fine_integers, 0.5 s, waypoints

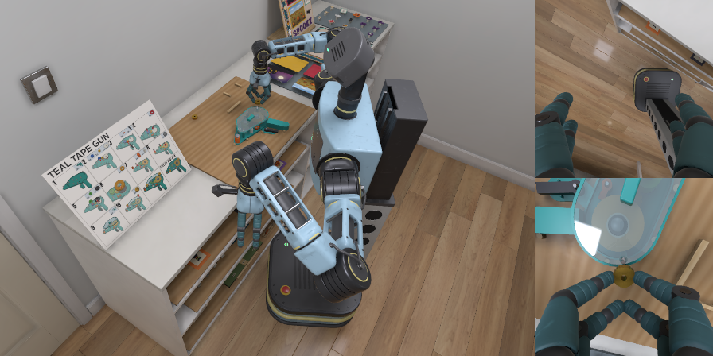R 319 -451 80, 0 0 -100, 99 -16 0, 18, tips 19 -17 130, 19 17 131, -19 6 127, -19 -6 127. L 302 329 274, 0 0 -100, 0 -100 0, 112, tips 19 66 131, 19 -66 131, -19 -66 131, -19 66 131. Base. Camera 278 882 1064, -1 -66 -75, -100 -5 6
31920,-45150,7977,-23875,-20384,-14,1788,1889,-1682,13020,1857,1726,13051,-1857,599,12708,-1857,-641,12691,30227,32940,27433,-31412,-8,30,11170,1857,6610,13105,1857,-6606,13105,-1857,-6606,13105,-1857,6613,13102,0,0,0

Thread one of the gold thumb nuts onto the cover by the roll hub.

32087,-44031,8063,-23873,-20377,-26,290,1890,-792,12689,1857,135,12451,-1857,66,12459,-1857,-155,12446,30207,32927,27444,-31410,-9,13,11170,1857,6610,13105,1857,-6606,13105,-1857,-6606,13105,-1857,6613,13102,2,5,-1
